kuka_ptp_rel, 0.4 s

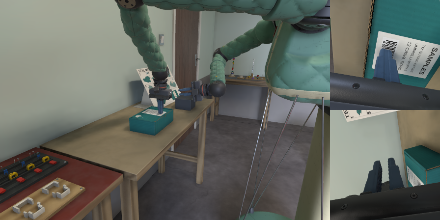R joints 63 49 -113 136 -33 -99 16, 587 -173 941, 98 -9 -17, -17 2 -99, 13. L joints 98 17 -127 106 87 -55 -9, 661 -31 862, 0 0 -100, 99 -12 0, 0. Torso joints 766. Base. Camera 296 978 1202, 31 -90 -30, -95 -32 0

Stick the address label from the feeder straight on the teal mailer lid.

R: PTP_REL {A1 -0.01, A2 0.00, A3 -0.02, A4 0.09, A5 -0.06, A6 -0.10, A7 -0.05}
L: PTP_REL {A1 0.45, A2 0.28, A3 0.37, A4 0.46, A5 0.28, A6 -0.43, A7 -0.01}
L: GRIP(0.4)
